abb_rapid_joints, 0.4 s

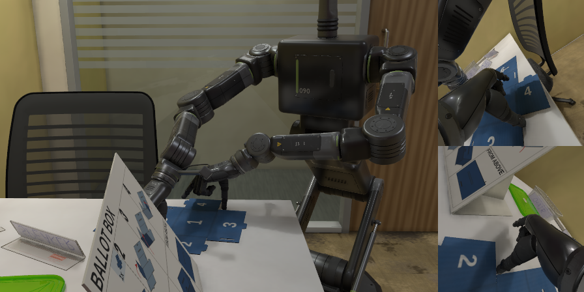R joints 71 18 -75 51 31 -42 51, 732 -146 22, 19 0 -98, 98 1 19, 72, tips 14 -12 123, 15 106 124, 6 44 74, -10 40 66, -21 39 60. L joints 69 11 -92 87 30 -35 42, 485 -163 29, 16 -24 -96, -55 79 -29, 71, tips 16 11 123, 15 -106 124, 6 -44 75, -10 -40 66, -21 -39 60. Torso joints 222. Base. Camera 1323 462 483, -79 -54 -27, -56 83 0
T_ROB_R: MoveAbsJ [70.8,17.7,-75.1,51.2,30.9,-42.3,50.6], vmax, fine, tool0;
T_ROB_R: g_MoveTo 71.8;
T_ROB_R: Set_thumb [14.4,-12.2,123.0];
T_ROB_R: Set_index [15.4,105.6,123.8];
T_ROB_R: Set_middle [6.3,43.8,74.2];
T_ROB_R: Set_ring [-10.0,40.2,66.2];
T_ROB_R: Set_little [-21.0,39.0,59.6];
T_ROB_L: MoveAbsJ [68.8,10.7,-91.6,86.8,30.0,-35.4,42.1], vmax, fine, tool0;
T_ROB_L: g_MoveTo 71.0;
T_ROB_L: Set_thumb [15.7,11.4,123.0];
T_ROB_L: Set_index [15.4,-105.6,123.8];
T_ROB_L: Set_middle [6.1,-43.5,74.5];
T_ROB_L: Set_ring [-10.0,-40.2,66.2];
T_ROB_L: Set_little [-21.1,-39.0,59.6];
Set_torso [221.8];
Set_base [0.0,0.0,0.0];

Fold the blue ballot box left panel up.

T_ROB_R: MoveAbsJ [68.7,14.7,-74.7,57.2,20.5,-52.4,63.5], vmax, fine, tool0;
T_ROB_R: g_MoveTo 72.0;
T_ROB_R: Set_thumb [21.2,-12.0,123.0];
T_ROB_R: Set_index [15.3,105.7,123.9];
T_ROB_R: Set_middle [6.3,43.8,74.1];
T_ROB_R: Set_ring [-10.1,39.9,66.3];
T_ROB_R: Set_little [-20.8,38.9,59.6];
T_ROB_L: MoveAbsJ [68.0,24.3,-92.4,98.7,30.0,-33.1,40.8], vmax, fine, tool0;
T_ROB_L: g_MoveTo 74.4;
T_ROB_L: Set_thumb [13.5,14.6,122.6];
T_ROB_L: Set_index [15.3,-105.7,123.9];
T_ROB_L: Set_middle [5.9,-43.5,75.1];
T_ROB_L: Set_ring [-10.1,-39.9,66.3];
T_ROB_L: Set_little [-21.7,-38.6,60.4];
